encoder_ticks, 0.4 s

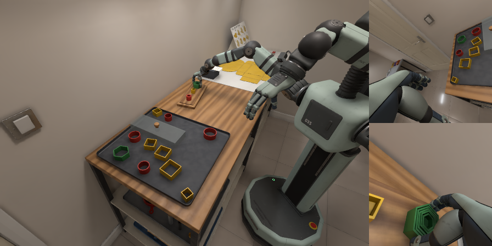R joints 144 47 -42 68 10 -18 4, 371 -756 902, 0 0 -100, 33 -95 0, 57, tips 13 3 105, 20 72 105, 5 73 105, -8 36 46. L joints 156 -1 55 61 73 -42 -30, 519 40 1224, 0 0 -100, -100 0 0, 81, tips 13 10 103, 18 -89 104, 3 -89 105, -11 -90 102. Torso joints 652. Base. Camera 895 395 1547, -27 -73 -63, -94 35 0
3687,2586,1575,2820,2159,1839,2098,57,13,3,105,20,72,105,5,73,105,-8,36,46,3821,2032,2672,2747,2874,1571,1710,81,13,10,103,18,-89,104,3,-89,105,-11,-90,102,652,0,0,2048

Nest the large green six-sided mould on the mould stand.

3689,2585,1573,2819,2159,1836,2097,61,13,2,104,20,75,105,5,74,105,-8,36,46,3821,2032,2672,2748,2874,1571,1710,81,13,10,103,18,-89,104,3,-89,105,-11,-90,102,652,0,0,2048
